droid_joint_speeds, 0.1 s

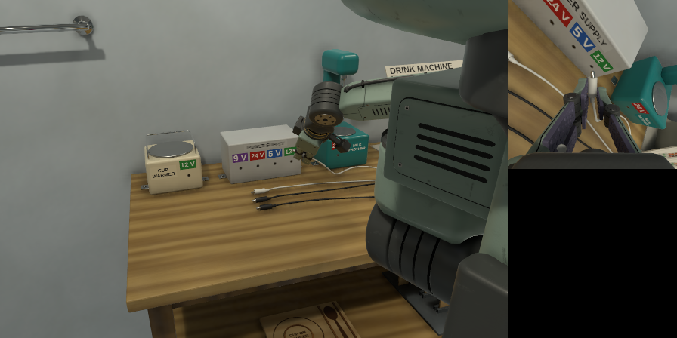R joints 86 105 -94 118 58 -59 18, 768 -270 92, 65 -31 -69, 26 -76 59, 12. Torso joints 568. Base. Camera 32 341 458, 78 -48 -39, -54 -84 -3

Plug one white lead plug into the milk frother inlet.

[0.14, -0.06, 0.12, -0.14, 0.31, -0.18, 0.22, 1.00, 0.001, 0.000, 0.000, 0.00]
